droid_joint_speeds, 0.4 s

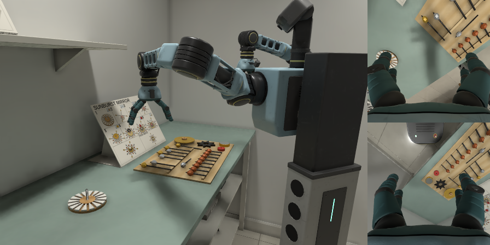R joints 113 10 -77 99 116 -102 5, 322 39 336, 0 0 -100, 0 100 0, 112, tips 19 -66 131, 19 66 131, -19 66 131, -19 -66 131. L joints 57 130 -55 121 -67 86 -94, 249 505 235, 0 -2 -100, 0 -100 2, 112, tips 19 76 125, 19 -76 125, -19 -76 125, -19 76 125. Torso joints 657. Base. Camera -693 732 464, 91 -35 -24, -36 -93 1

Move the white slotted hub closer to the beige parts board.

[0.00, 0.00, 0.00, 0.00, 0.00, 0.00, 0.00, 0.00, 0.000, 0.000, 0.000, 0.000, 0.000, 0.000, 0.000, 0.000, 0.000, 0.000, 0.000, 0.000, 0.05, -0.14, -0.81, -0.78, -0.14, -0.47, -0.86, 0.00, 0.000, 0.000, 0.000, 0.000, 0.000, 0.000, 0.000, 0.000, 0.000, 0.000, 0.000, 0.000, 0.000, 0.000, 0.000, 0.000]
